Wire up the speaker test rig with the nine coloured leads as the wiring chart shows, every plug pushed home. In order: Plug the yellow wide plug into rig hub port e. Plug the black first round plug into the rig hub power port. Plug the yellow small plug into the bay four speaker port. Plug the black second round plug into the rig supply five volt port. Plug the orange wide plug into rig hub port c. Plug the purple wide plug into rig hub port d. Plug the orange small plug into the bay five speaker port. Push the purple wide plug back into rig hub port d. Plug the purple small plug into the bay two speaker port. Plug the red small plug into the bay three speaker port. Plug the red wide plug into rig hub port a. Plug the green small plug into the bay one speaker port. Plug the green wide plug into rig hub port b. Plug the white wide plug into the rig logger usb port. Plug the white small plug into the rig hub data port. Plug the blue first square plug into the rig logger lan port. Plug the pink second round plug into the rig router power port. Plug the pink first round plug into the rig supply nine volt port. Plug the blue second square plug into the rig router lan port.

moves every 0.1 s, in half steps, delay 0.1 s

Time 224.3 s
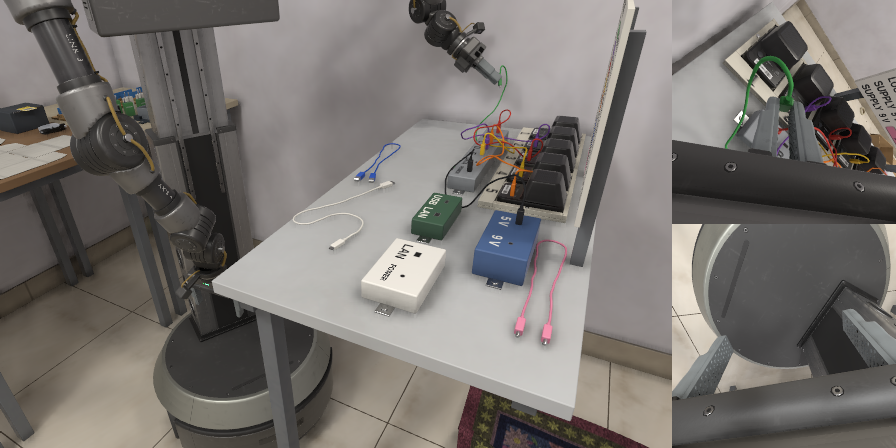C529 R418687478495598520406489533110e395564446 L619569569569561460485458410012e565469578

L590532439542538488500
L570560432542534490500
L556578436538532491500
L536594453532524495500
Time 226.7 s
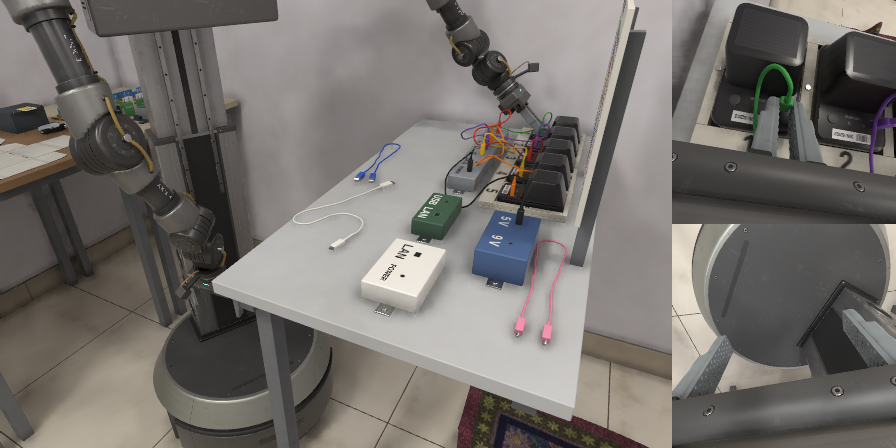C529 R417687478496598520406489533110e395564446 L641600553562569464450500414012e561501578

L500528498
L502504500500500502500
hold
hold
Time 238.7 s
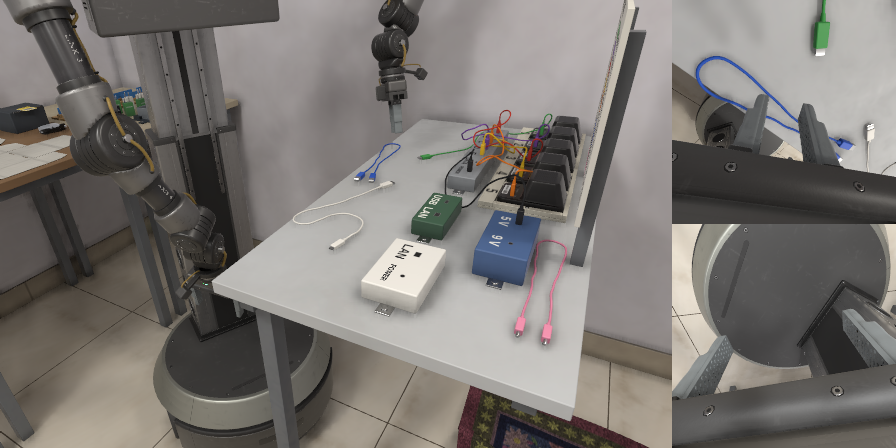C529 R418687478495598520406489533110e395564446 L540596542500597475514476404032e568473572

L530516489500474554500
L537514481500474554500
L545514476500474554500
L549514472500474552500
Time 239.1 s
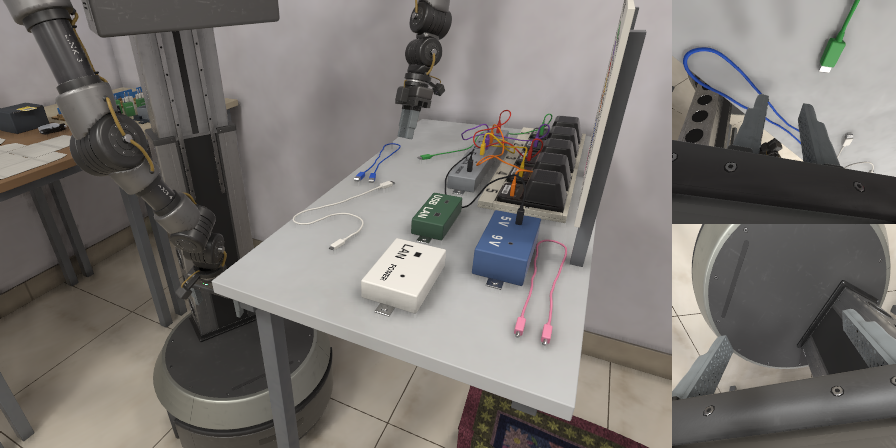C529 R418687478495598520406489533110e395564446 L546599539470591472538485409032e568473572

L553512470500476548500
L549510472499478542500
L539510473499484532500
L525510479499490522500
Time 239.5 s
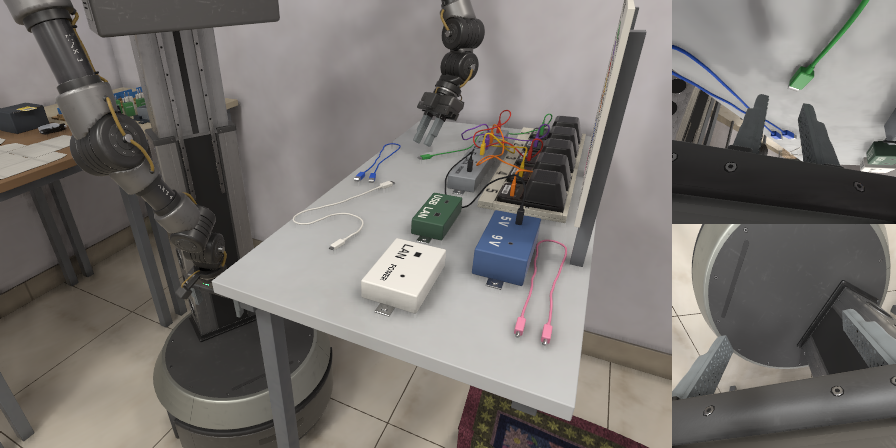C529 R418687478495598520406489533110e395564446 L556601533450579465555497416032e562491580

L510506486500496512500
hold
L498500500502500500500
hold
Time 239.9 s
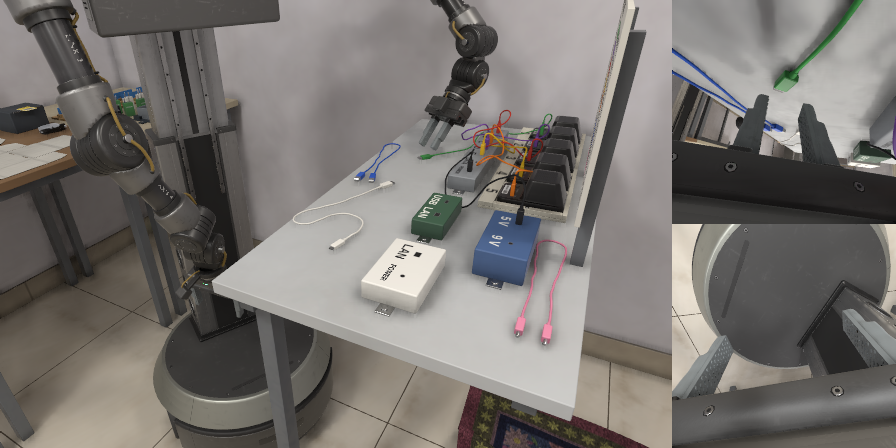C529 R418687478495598520406489533110e395564446 L558602532447576464556500417032e561498579

hold
L500516502
L498530502500502500500
L496536502500504500500
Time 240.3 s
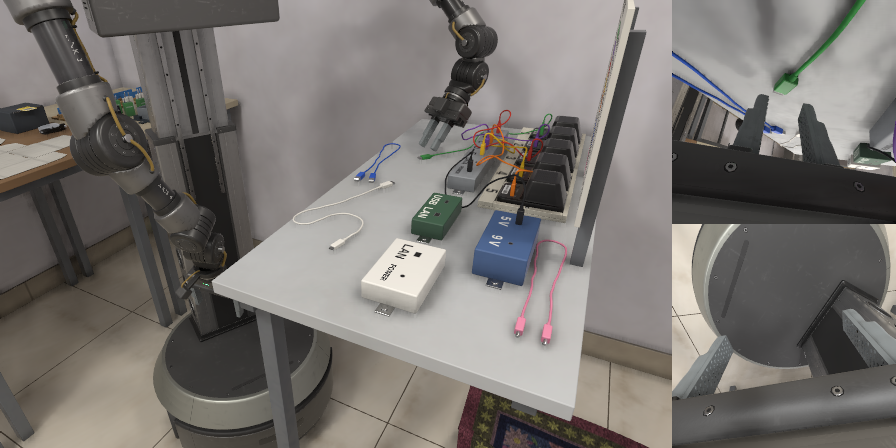C529 R418687478495598520406489533110e395564446 L558605532447577464556500417032e561501579

L498528500
L498518500
hold
hold
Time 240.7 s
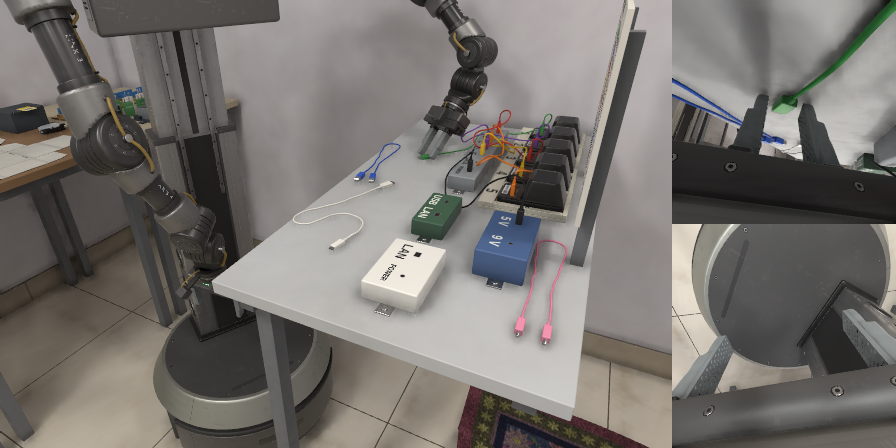C529 R418687478495598520406489533110e395564446 L557609532446577465555500416032e560505577

L500500502500500498469
hold
hold
hold
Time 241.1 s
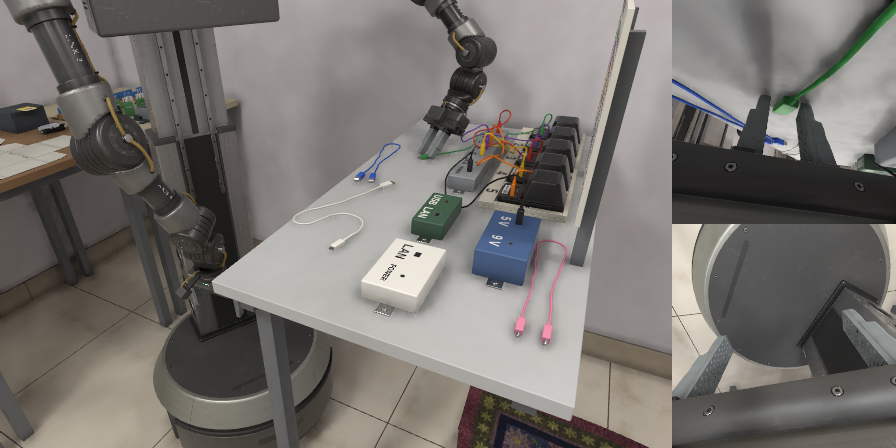C529 R418687478495598520406489533110e395564446 L557609532447577465555500416016e560505578

hold
hold
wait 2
L494472506500510496500
L489442516500520490500
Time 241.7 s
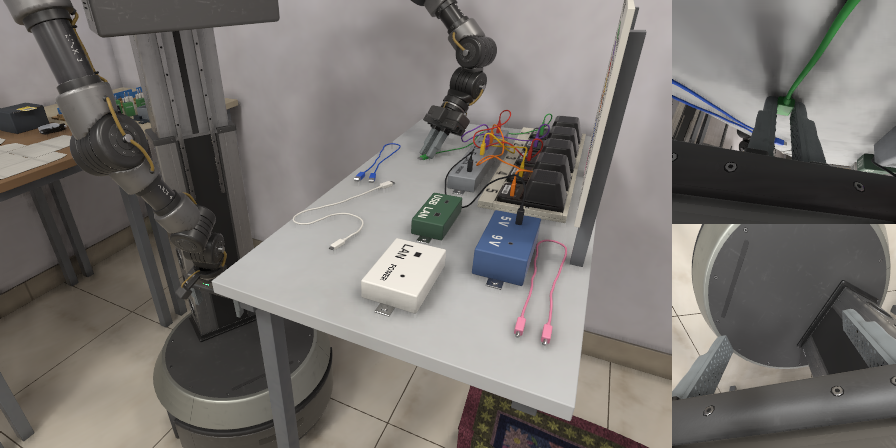C529 R418687478495598520406489533110e395564446 L557608532447577466553499415015e560503578

L495418530503536482500
L502412544507546476500
L522418555511550470500
L536432561515546467500
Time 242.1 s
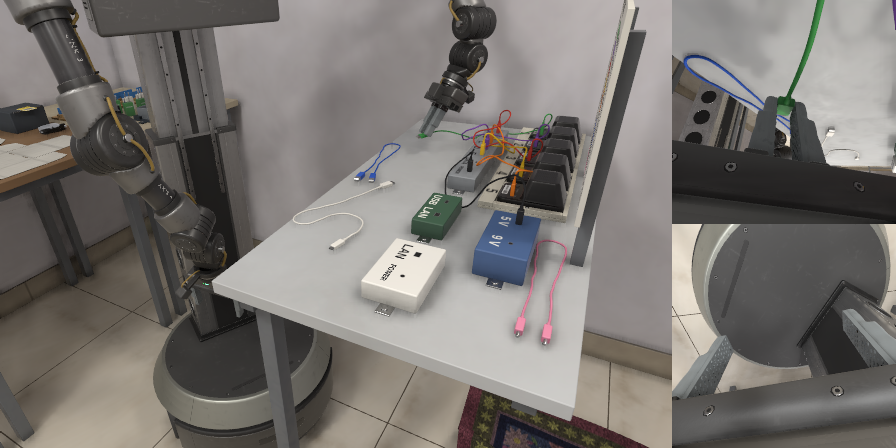C529 R418687478495598520406489533110e395564446 L558592540453587484528497404015e568475573

L552446560513546462500
L558458554511546462500
L559472542507548464500
L559478530505550464500
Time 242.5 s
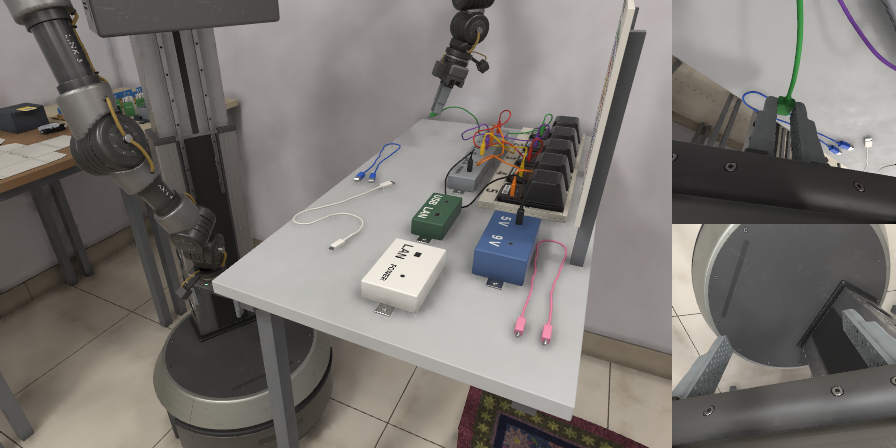C529 R418687478495598520406489533110e395564446 L567584550471596501500501400015e569459565

L561482516501550464500e499460474
L560486504495550466500e499468480
L562490494489546464500
L561492484481540459500
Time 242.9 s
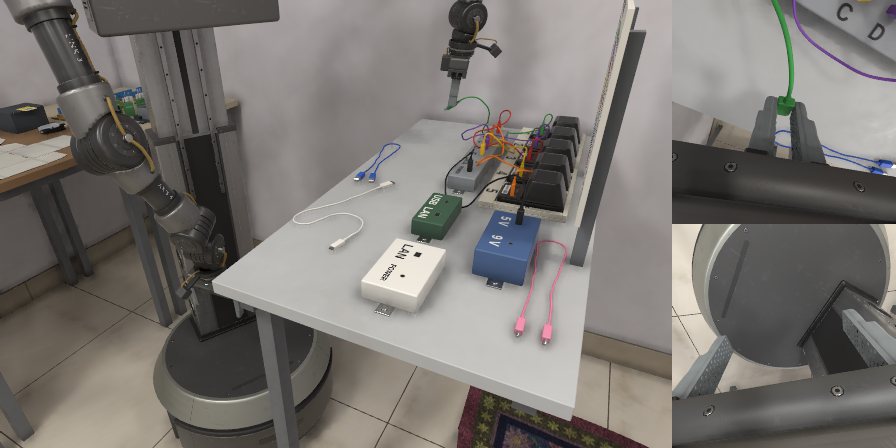C529 R418687478495598520406489533110e395564447 L580580552499600505464505407015e569450560

L559496478472530457500
L557500474466520455500
L555504472462510453500
L553506470460502453500
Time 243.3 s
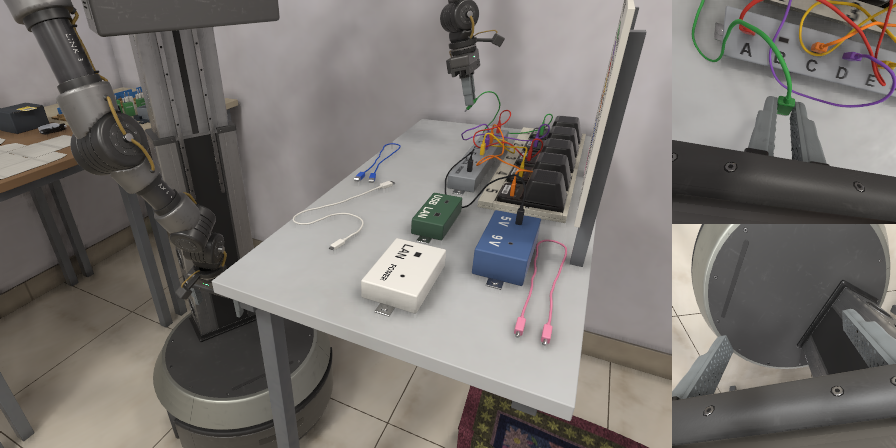C529 R418687478495598520406489533110e395564447 L592580548528595484450500413015e567451567

L551512472460498451500
L549518474462498449500
L543534478470498449500
L535546483480498451500
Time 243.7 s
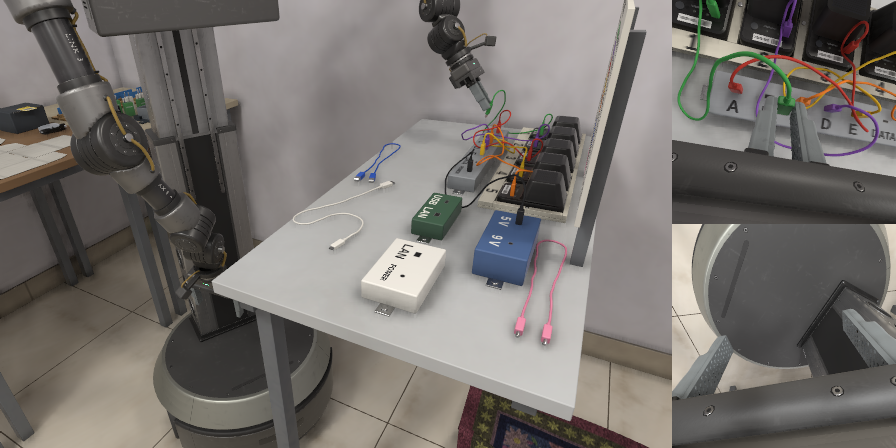C529 R418687478495598520406489533110e395564447 L602583543556574464449496414015e566469576

L520554489491498466500
L508550494
L502532496
hold
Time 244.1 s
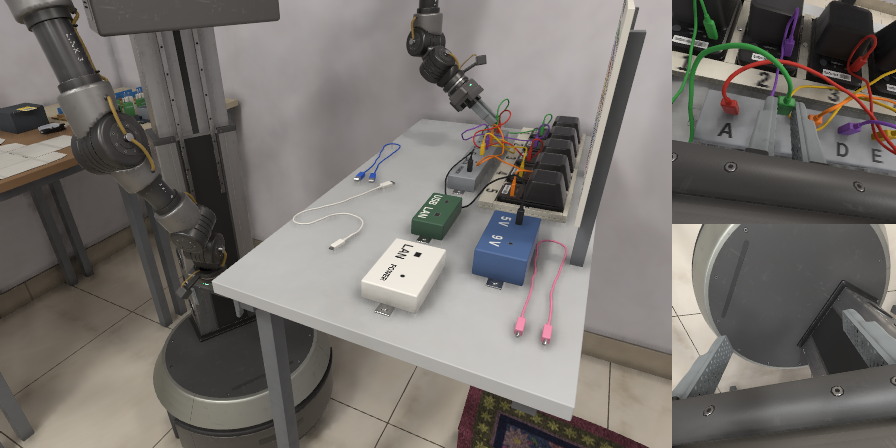C529 R418687478495598520406489533110e395564447 L605592542567563462450500413015e563487581

hold
hold
hold
L498502500500500498500
L498506500
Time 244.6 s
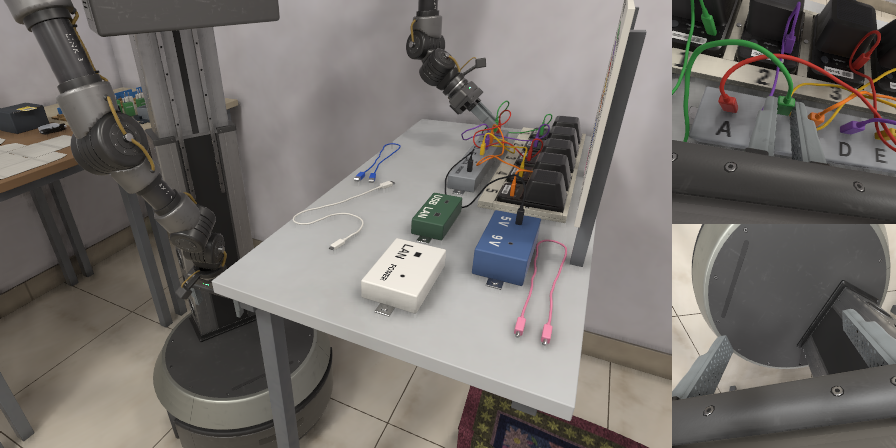C529 R418687478495598520406489533110e395564447 L605593541567563462450501413015e563487581

L498512500498500498500
L500512500
L500512500498498498500
L500510500
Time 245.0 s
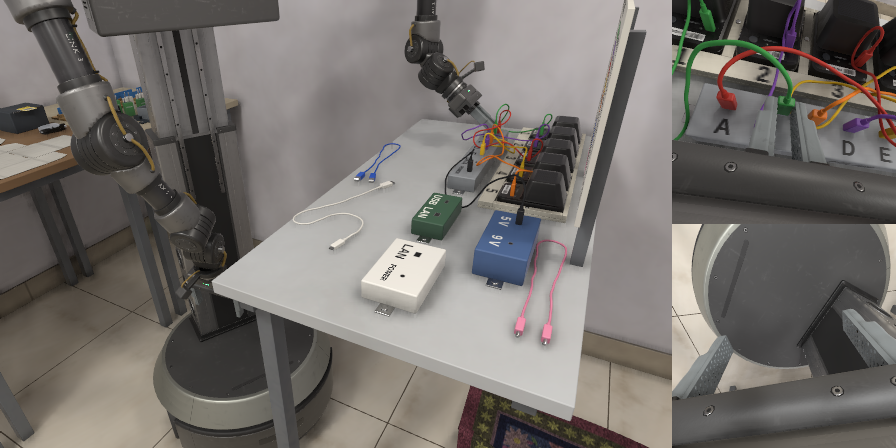C529 R418687478495598520406489533110e395564447 L605595542568562461450500413015e562490581

L502506504
L504502508
L506500512
L506500512
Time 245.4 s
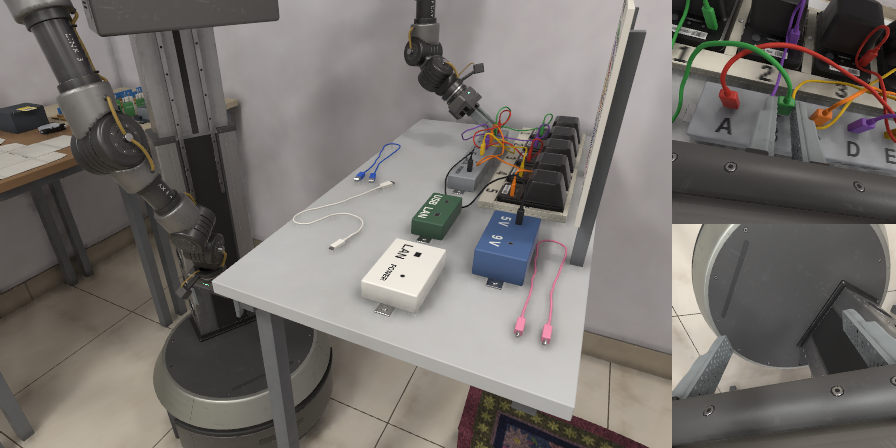C529 R418687478495598520406489533110e395564447 L605596542569562461451500413015e561492581

L508500512
L508500512
hold
L500500500
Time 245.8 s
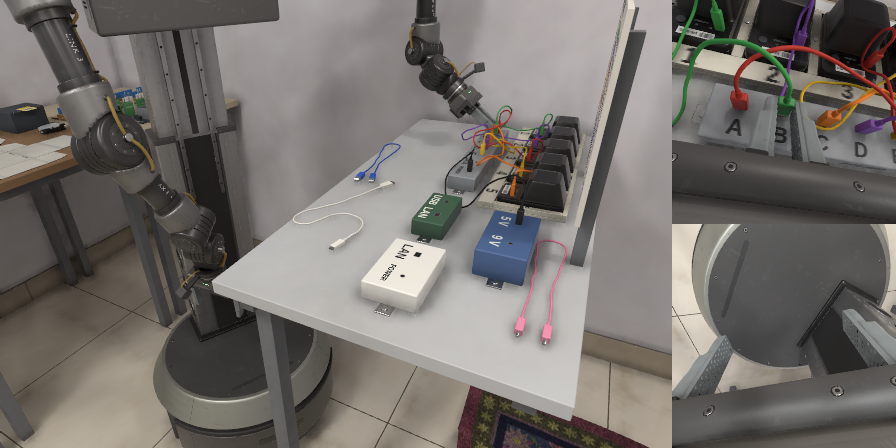C529 R418687478495598520406489533110e395564447 L606596545568562461451500413015e561491581

L496500492
L494500490
hold
L498502498
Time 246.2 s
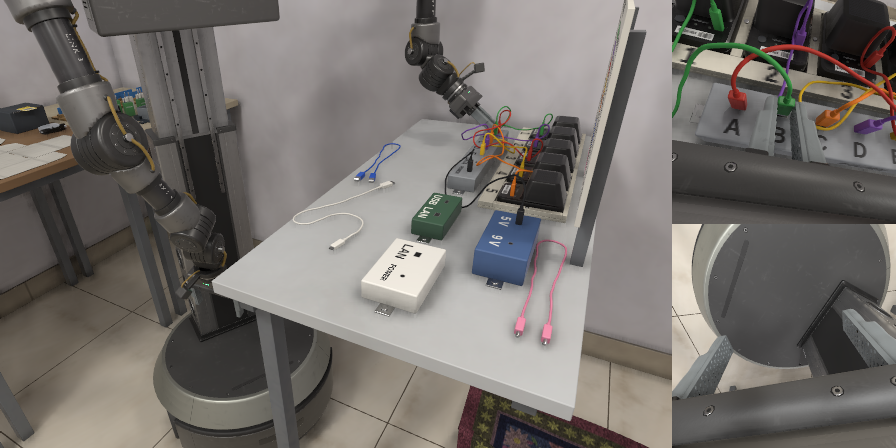C529 R418687478495598520406489533110e395564447 L606596544569562462451500413015e561491581

L500508500
L500512500
L500514500
L502516500
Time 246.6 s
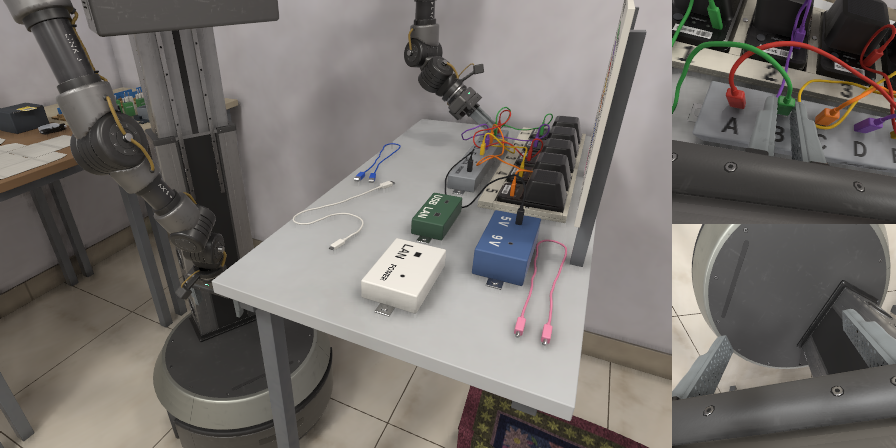C529 R418687478495598520406489533110e395564447 L605597544569561461451500413015e561493582

L502518500
L502522500
L502524500
L502524500
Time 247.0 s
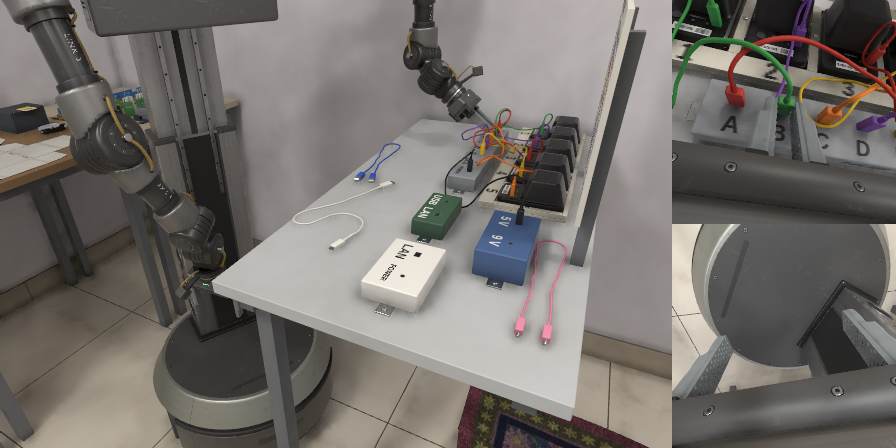C529 R417687478495598520406489533110e395564447 L606598544569560461451500413015e560495582

L502504500500500502500
hold
hold
hold
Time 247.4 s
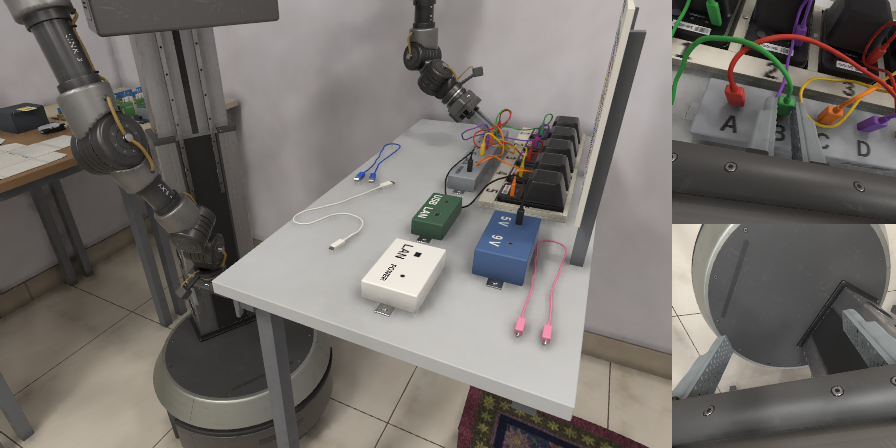C529 R418687478495598520406489533110e395564447 L606598544569561461451500413015e561494582

hold
R500500500
L502502500502502502500
L500500500
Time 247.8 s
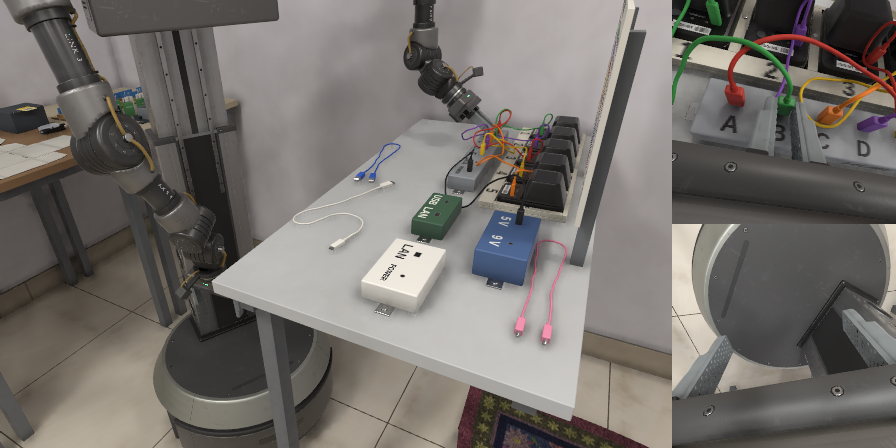C529 R418687478495598520406489533110e395564447 L606598544569561461451500413015e560495582

hold
hold
L500500500500500500510
hold
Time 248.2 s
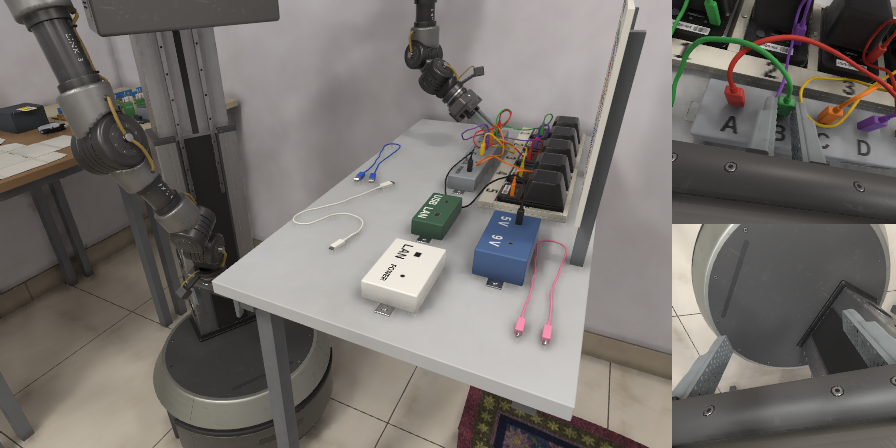C529 R418687478495598520406489533110e395564447 L606598544568562461450500413015e561494582

hold
hold
hold
hold
R494474500498506500500 L486472507502496504500
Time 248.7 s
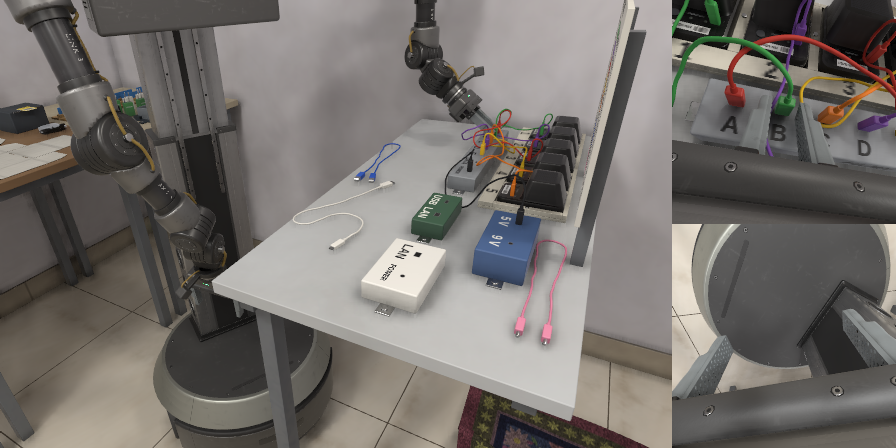C529 R418687478495598520406489533110e395564447 L606598544568562461450500413025e561494582

R486446501496512500500 L471448515506492510500
R464438501492528502500 L451432522511482522500
R444454506490544502500 L435436524515472535500
R428482507488554502500 L429446525516466543500
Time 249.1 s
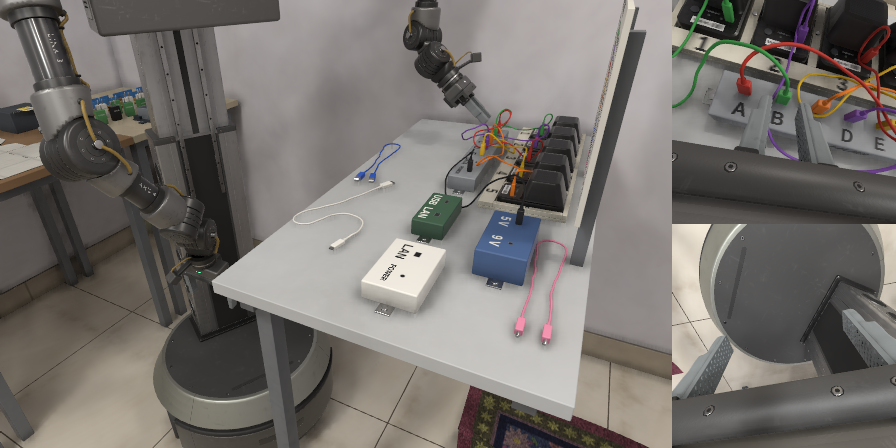C529 R412677478498599516413490549110e383563434 L597587547563573472460499408025e565475578

R420510509486556503500 L427460523514464547500
R420538509484556503500e433516540 L425472521512464548500
R420558509484554503500e450518560 L423478519512464548500
R428574507486552501500e469522581 L421482517512464548500
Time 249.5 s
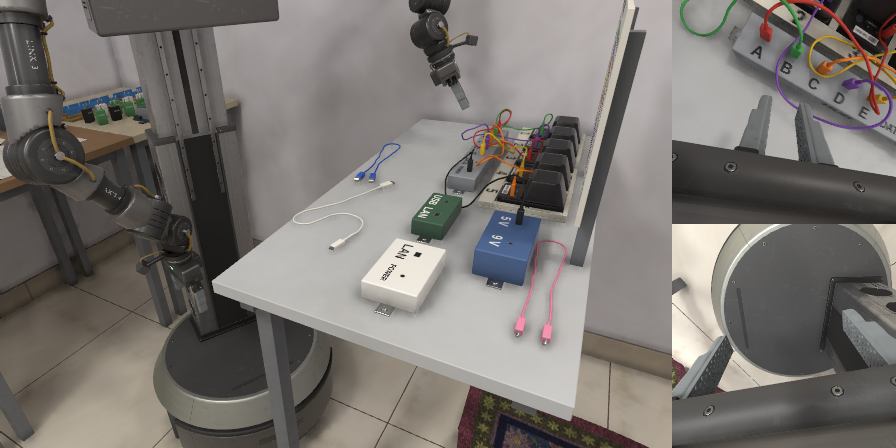C529 R397683480500600506438495578110e368566440 L583581551542591491483498401025e566455571

R436582506488546502500e492522602 L419484515510464548500
R458572504490530500500 L423488513508468546500
R478558503494516500500 L432492510508472542500
R490544502496508500500 L432494508508474542500
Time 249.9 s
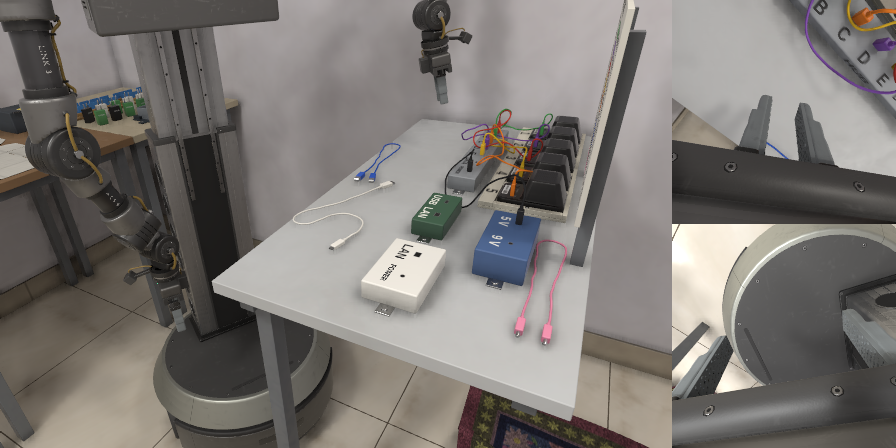C529 R387697481500600500458500591110e370569459 L568578553514599503505502400025e566448566

L420494507508474544500
L406494507510472550500
L392494504512472554500
R498502498 L386494502512474554500
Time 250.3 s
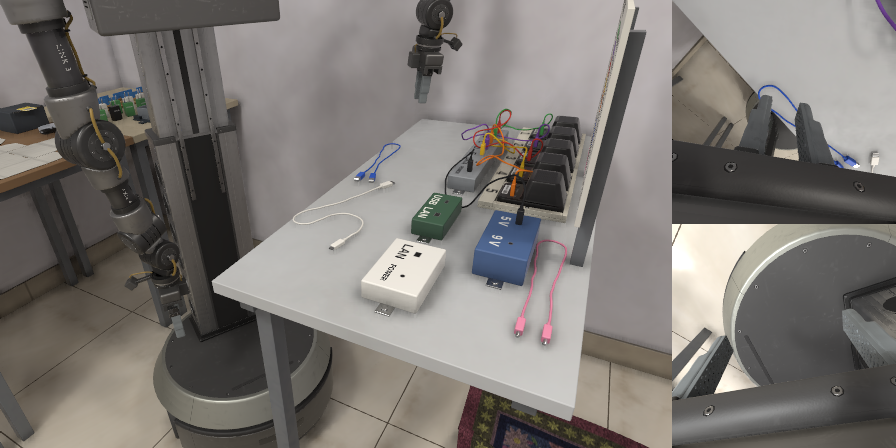C529 R387700481500600499459501591110e375570467 L553577554485599508519510402025e567447564

L378496502514478555500e512544500
Re500500498 L372500501516482555500
L370502501520486553500
L368504499522490549500
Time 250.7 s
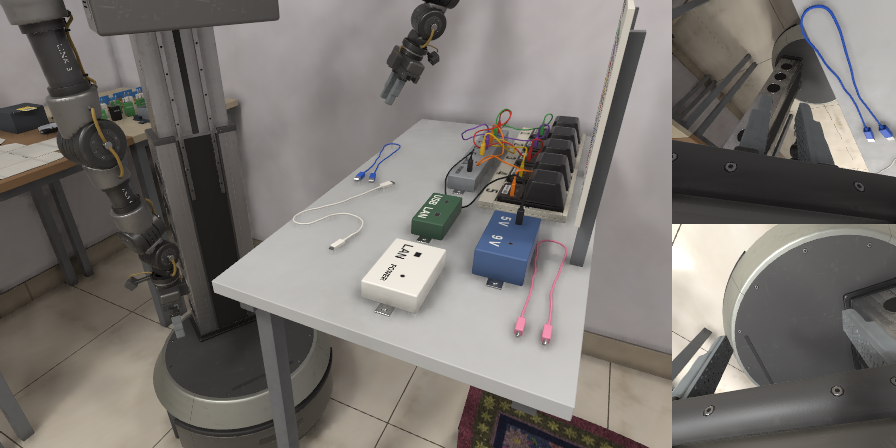C529 R387700481500600499459501591110e375570467 L526577555447584513525531408025e569459566

L368504497524492545500
L372506499527494539500
L374508500527496535500e437696578
L376510498527500533500e439684538
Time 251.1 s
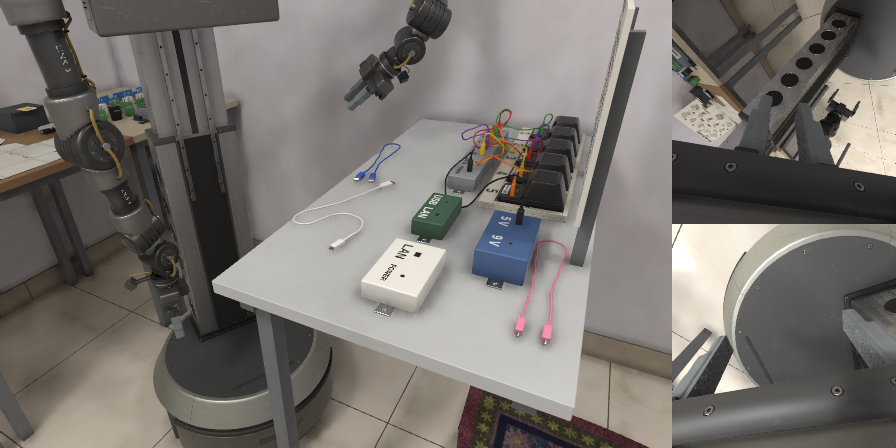C529 R387700481500600499459501591110e375570467 L501578554426563523518552416025e563490580

L374512494529502531500e452660494
R500500500 L376512490531500529500e463634467
L378512490533498527500e468614457
L378514490531494527500e466602453
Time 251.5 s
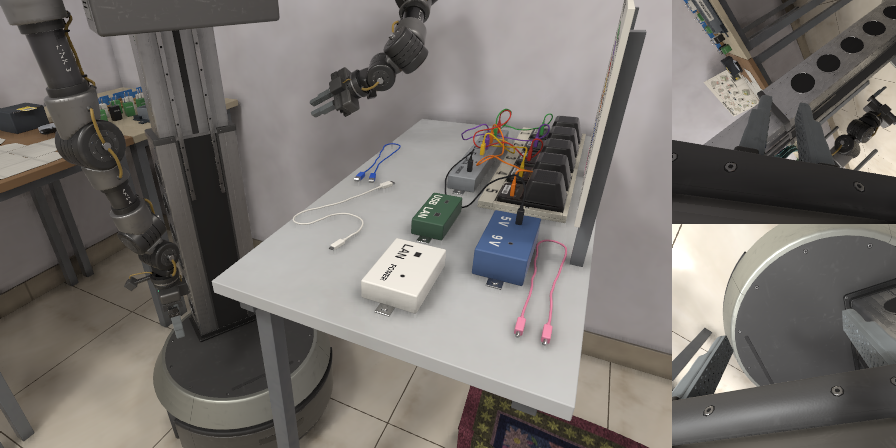C529 R387700481500600499459501591110e375570467 L477580553415541533506570429025e554518576

L380514490531492529500e466590453
L388514488527488529500e465576459
L404514489521488525500e461564473
L428512489513488516500
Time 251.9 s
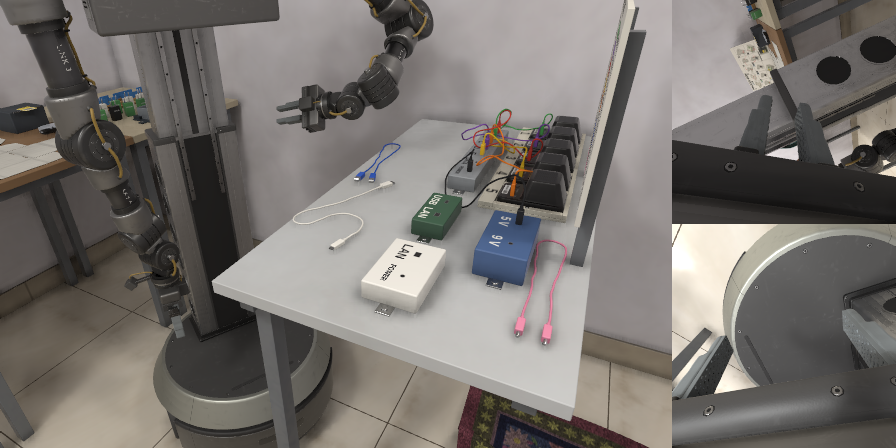C529 R387700481500600499459501591110e375570467 L457583551408520533497581442025e549531569

L458506495508492508500
hold
hold
hold
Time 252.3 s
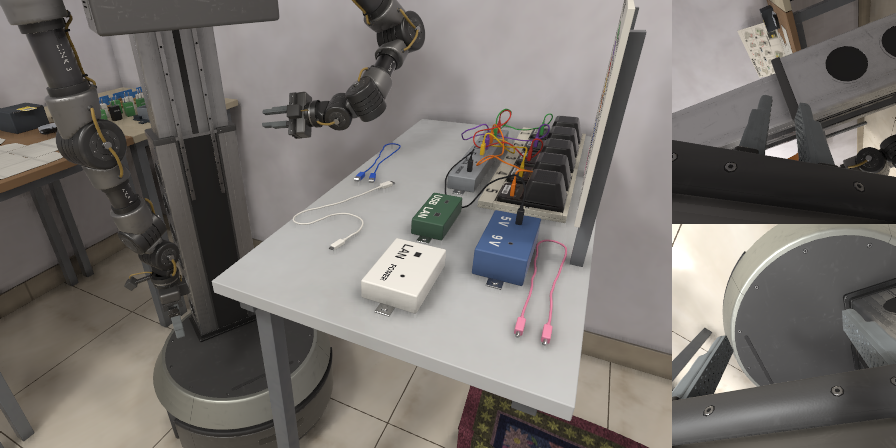C529 R387700481500600499459501591110e375570468 L450584550405513530494584446025e544537568

hold
B499500496
L500500500 B497500487
B495500475
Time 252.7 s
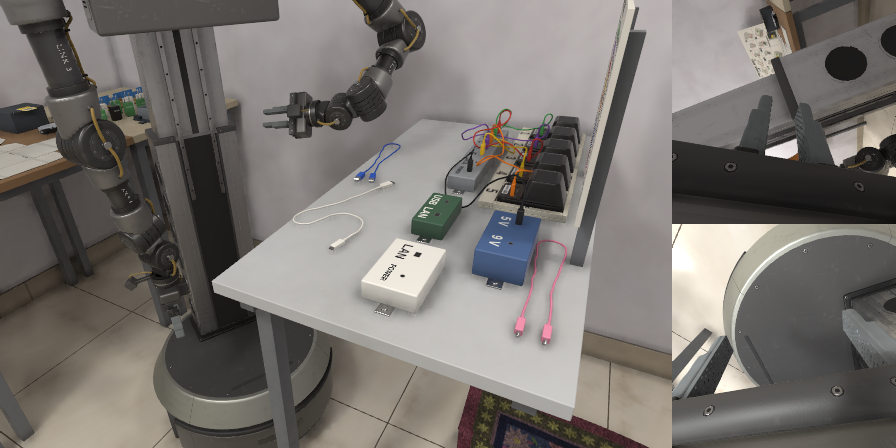C529 R386700482500600499460501592110e374570469 L450584549406513531494584446025e545537567

B492500464
B490500453
R498500500500502500500 L500500500 B488501443
B486501435
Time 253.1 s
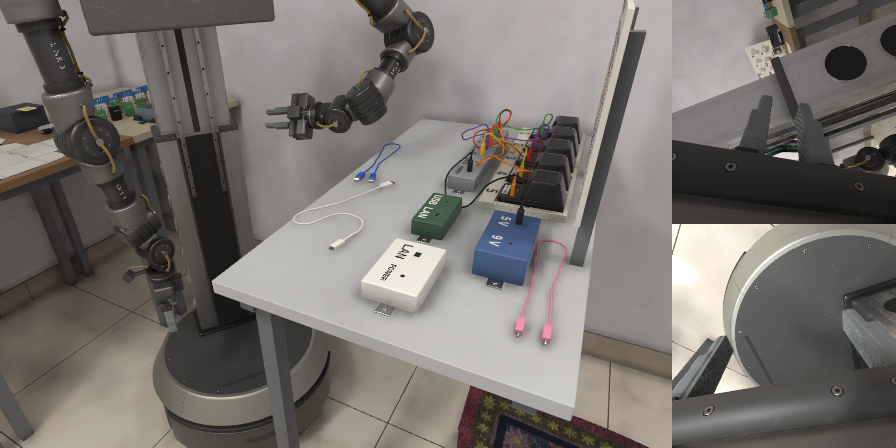C529 R380700490500600499473501596110e367570479 L453584548411513543486584447025e549537553

B485501430
B484501426
L500500500 B483501421
B483501420
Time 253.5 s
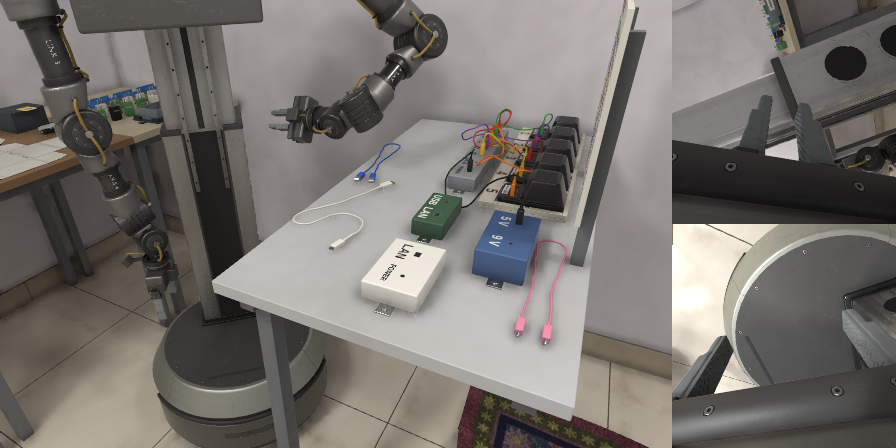C529 R373700505499600499496501600110e357570497 L457584546423513562475584451025e551537529

B483501421
B484501424
B485501428
B486501436
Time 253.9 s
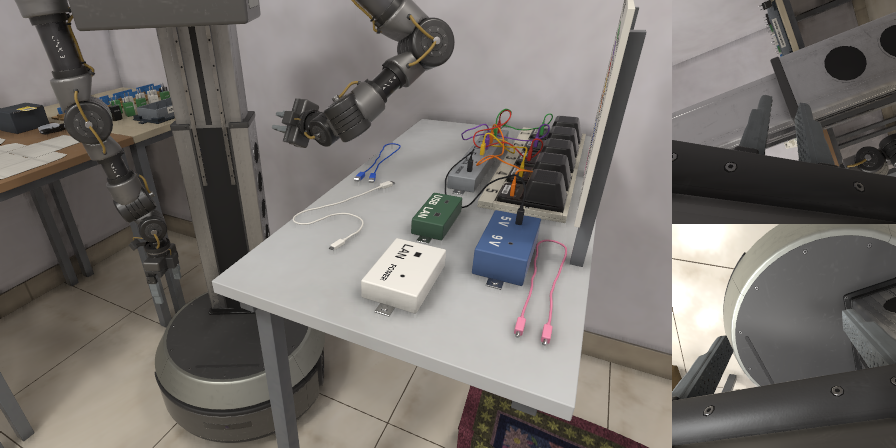C529 R369700520499600499516501599110e353570513 L460584543437513576466584457025e549537511

B487501443
B490501452
B492501463
B495500474
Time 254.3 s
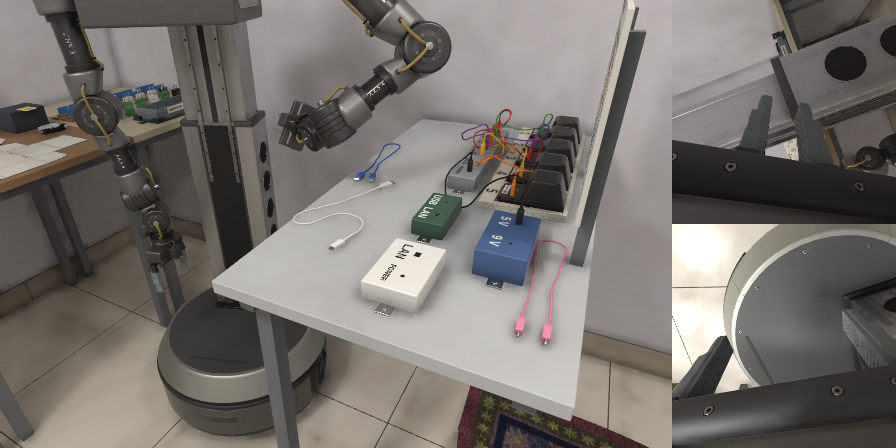C529 R368700533499600499532501595110e351570531 L461584540451513586459584463025e543537490

B497500486
L500500500 B502500493
B511500491
R500500498 B523500481
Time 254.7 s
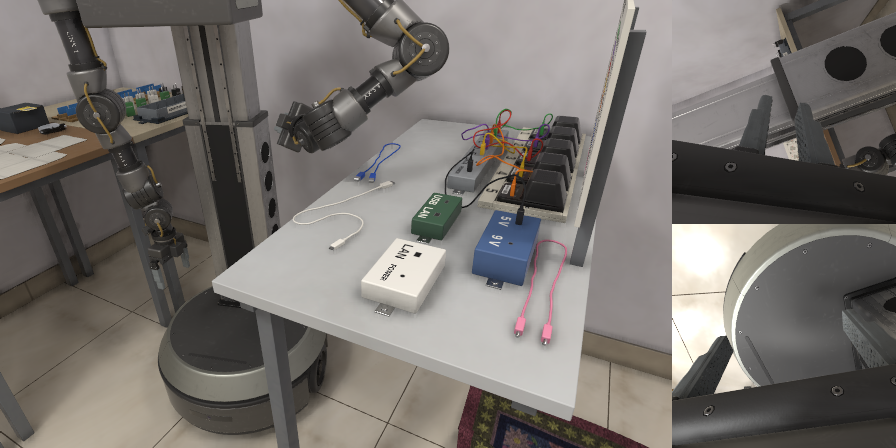C529 R368700533499600499535501594110e350570532 L462584538453513587458583465025e541537485

B535499469
B545499460
B553498454
R500500500 B560497449
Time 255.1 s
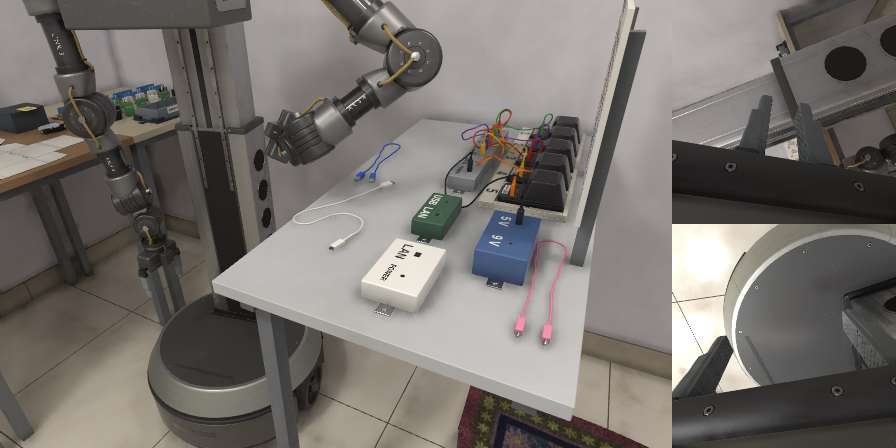C529 R363700520499600499545501589110e345570521 L456584515463513592454584469025e530537455

B565497445
B565497446
B565497446
B563497447
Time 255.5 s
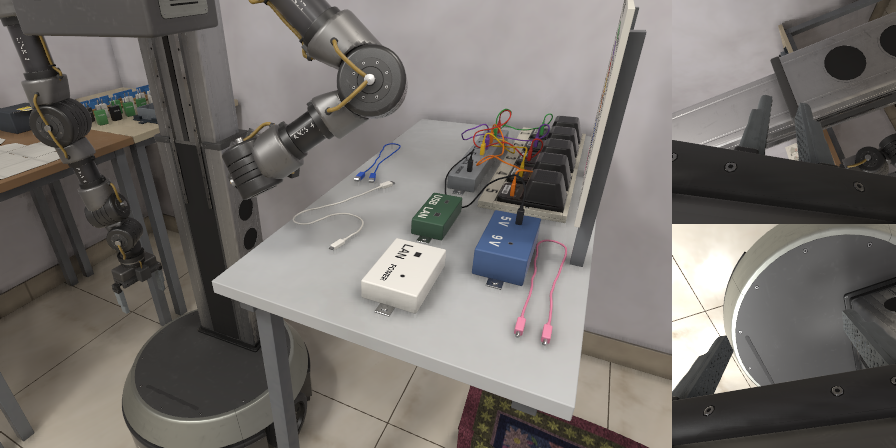C529 R352700502499600500559501581110e335570506 L443584482478513597450584477025e507537411

B557497453
B550498459
B540498469
B529499476
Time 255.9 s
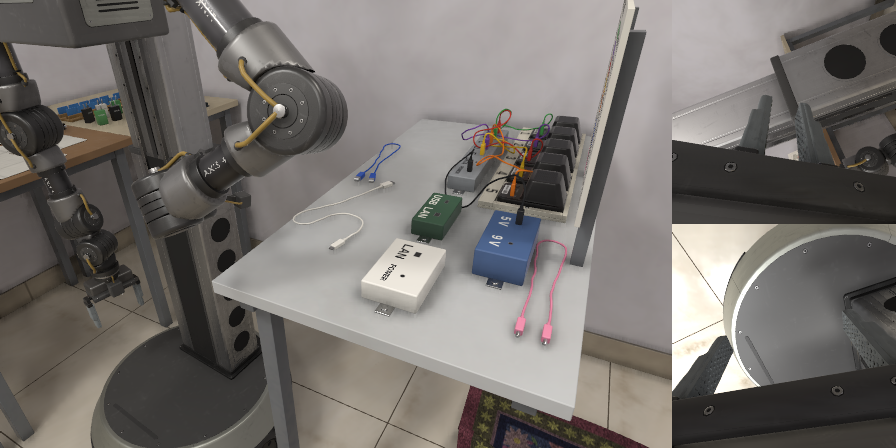C529 R342700489499600500568501573110e325570495 L429584458490513599448584484025e484537379

B517499487
R500500502500498500500 B506499497
B501499507
B501499516
